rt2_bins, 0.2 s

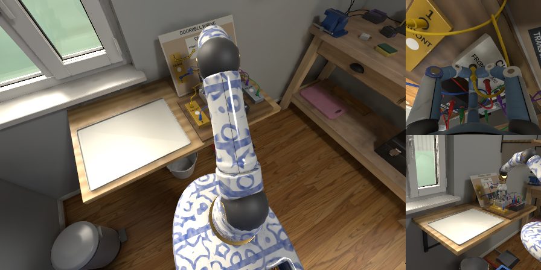R 610 -142 920, 2 -3 -100, 50 -87 4, 7, tips 0 -12 132, 10 6 132, -9 5 132. Base. Camera 6 126 1539, 51 -19 -84, -35 -94 0

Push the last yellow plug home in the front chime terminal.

0 128 128 123 128 128 128 249 128 129 127 126 127 126 130 128 126 128 128 128
